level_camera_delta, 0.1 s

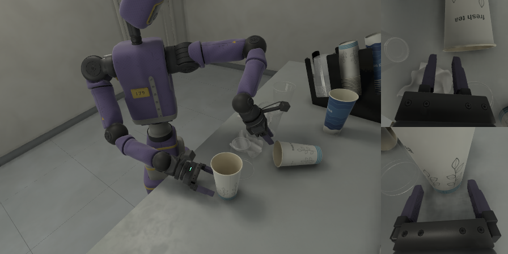R 11 577 464, 90 30 -32, -34 0 -94, 68. L 218 526 599, 55 84 0, -21 13 -97, 23. Camera 1385, -6 60 80, 99 11 0

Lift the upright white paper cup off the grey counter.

R523506491500500500500 L513519500500500500500
